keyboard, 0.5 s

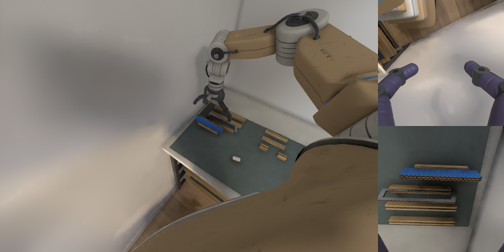R 106 517 494, 0 100 1, -81 0 58, 126, tips 0 -94 133, 0 94 134. L -339 147 -91, -1 100 0, -87 -1 -49, 60, tips 0 39 146, 0 -38 146. Base. Head -31 52. Camera 651, 0 78 62, 100 0 0

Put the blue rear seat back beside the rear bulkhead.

R> f9
